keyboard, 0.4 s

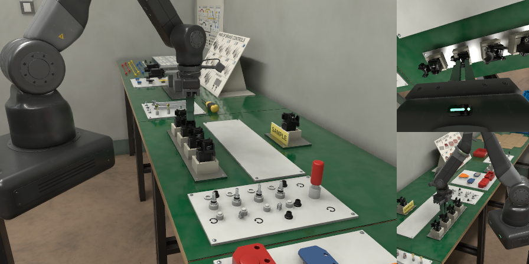R -26 314 967, 0 100 0, 12 0 -99, 9. Base. Camera 406, 0 35 94, 100 0 0

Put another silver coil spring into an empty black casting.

> f1 s2 z15
